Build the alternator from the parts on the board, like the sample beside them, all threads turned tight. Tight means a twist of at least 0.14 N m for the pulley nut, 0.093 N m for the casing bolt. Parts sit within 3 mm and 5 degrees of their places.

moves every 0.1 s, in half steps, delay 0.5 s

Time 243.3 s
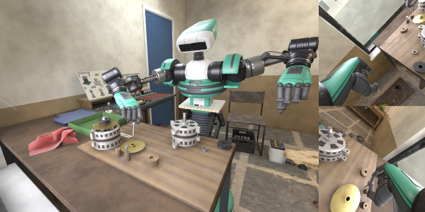C514 R470554396499600500572501431001t517535606i520557608m507545563r490543556l478541551e458524491 L597537371501600500573499568019t515477624i515429625m506456574r490460566l479461560e674490447

R576490513502460499500
R576492513502460499500
R574492514500460500500e530490471
R574492514500460500500
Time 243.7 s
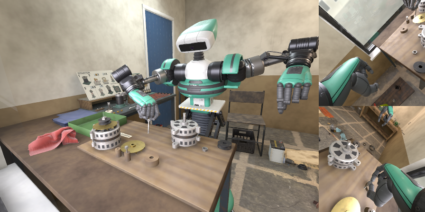C514 R486552399499600501589501455001t517535606i520557608m507545563r490543556l478541551e461524487 L597537371501600500573499568019t515477624i515429625m506456574r490460566l479461560e674490447

R574490514502460499500t502507496
R574492514502460499500
R573492512500460500500
R573494512500460500500e541482469
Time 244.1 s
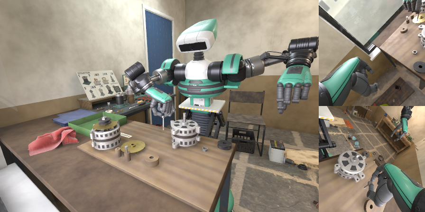C514 R502550402499600501598501482001t517535606i520557608m507545563r490543556l478541551e466524481 L597537371501600500573499568019t515477624i515429625m506456574r490460566l479461560e674490447

R572496513502462499500e540472469
R565500513502462499500e540468471
R554506511500460500500e541468473
R542512507500460500500e541468478
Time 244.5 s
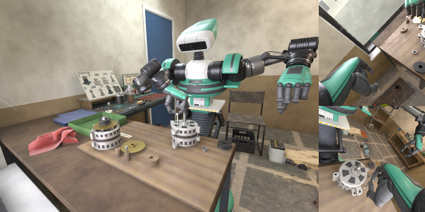C514 R517549404499600501599501511001t518535606i520557608m507545563r490543556l478541551e474522475 L597537371501600500573499568019t515477624i515429625m506456574r490460566l479461560e674490447

R526516505500466500500e534472482
R511516502500472500500e529480486
R503508501500484500500e517488493
hold
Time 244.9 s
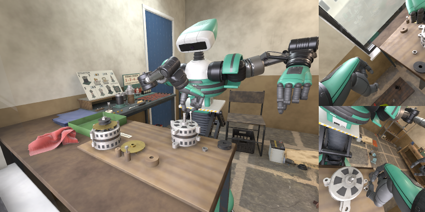C514 R532548407498600502593501538001t518535606i520557608m507545563r490543556l478541551e482517468 L597537371501600500573499568019t515477624i515429625m506456574r490460566l479461560e674490447

hold
hold
hold
hold
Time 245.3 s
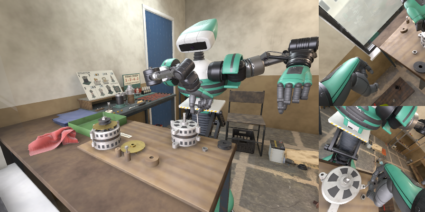C514 R538551408498600501580501560001t519535606i520557608m507545563r490543556l478541551e490512465 L598536371501600500573499568019t515477624i515429625m506456574r490460566l479461560e674490447

hold
R503500501503500501500
R504502500507500502500
R506502498511498500500e528492489
R506502498513498501500
R504500499509500501500
R502500499504500500500e514490497
